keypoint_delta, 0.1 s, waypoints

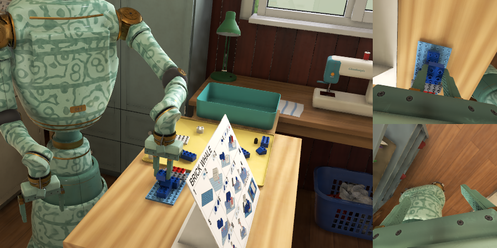R -413 866 1076, 0 100 0, -84 0 -55, 110. L -27 699 1093, 0 100 1, -95 0 31, 31. Base. Camera 1579, 3 43 90, 100 -7 0

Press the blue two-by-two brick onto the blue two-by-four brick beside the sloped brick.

R500500501 L502509488531500488472500507 B500500500
